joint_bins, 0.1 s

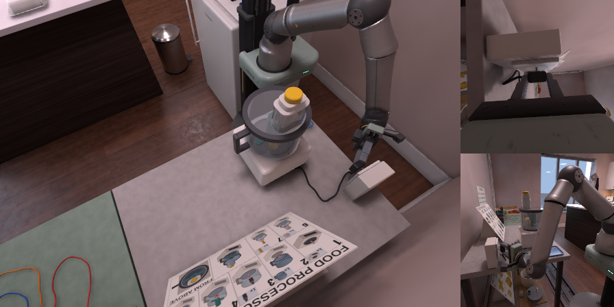R joints -4 51 11 107 -112 90 -114, 633 -83 80, 51 -86 0, 0 0 100, 39. Torso joints 416. Base. Camera 736 -564 747, -45 19 -87, 48 88 -6

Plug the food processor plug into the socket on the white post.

128 128 127 127 126 127 127 67 128 128 128 128
